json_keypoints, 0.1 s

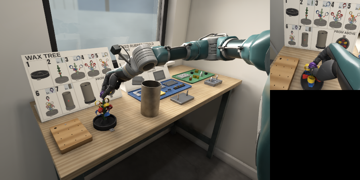R 581 -75 138, 20 51 -84, 93 -38 0, 0, tips 16 41 123, 17 51 124, 7 45 63, -10 43 56, -22 42 51. Camera 142 304 414, 55 -73 -41, -79 -61 2
{"arm": {"points": [557.2, -135.6, 238.7, 572.2, -71.0, 138.2, 590.7, -78.6, 138.1], "thumb": [16.1, 41.1, 122.9], "index": [17.4, 50.8, 124.3], "middle": [6.7, 45.4, 62.6], "ring": [-9.9, 43.4, 55.7], "little": [-21.8, 41.7, 50.5]}}

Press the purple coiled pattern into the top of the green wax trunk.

{"arm": {"points": [557.2, -135.6, 234.2, 572.2, -71.1, 133.6, 590.7, -78.6, 133.6], "thumb": [18.1, 52.5, 118.5], "index": [18.5, 41.5, 120.3], "middle": [6.7, 44.5, 63.0], "ring": [-10.3, 42.9, 55.7], "little": [-21.4, 41.7, 50.5]}}
